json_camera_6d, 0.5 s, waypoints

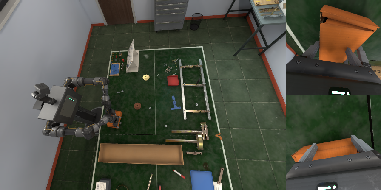R -307 355 1542, 24 37 90, -16 93 -34, 110. L -397 273 1555, 9 66 74, 98 9 -20, 85. Base. Camera 1584, -10 -37 -93
{"right": {"position": [-0.307, 0.355, 1.542], "rotation": [0.957, 0.064, -0.283, -0.163, 0.926, -0.342], "gripper": 0.110}, "left": {"position": [-0.397, 0.273, 1.555], "rotation": [0.200, -0.741, 0.640, 0.976, 0.092, -0.199], "gripper": 0.085}, "base": [0.000, 0.000, 0.000]}

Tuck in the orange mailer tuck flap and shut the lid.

{"right": {"position": [-0.305, 0.347, 1.517], "rotation": [0.958, 0.064, -0.281, -0.165, 0.921, -0.352], "gripper": 0.110}, "left": {"position": [-0.420, 0.267, 1.556], "rotation": [0.231, -0.736, 0.636, 0.964, 0.086, -0.250], "gripper": 0.084}, "base": [0.000, 0.000, 0.000]}
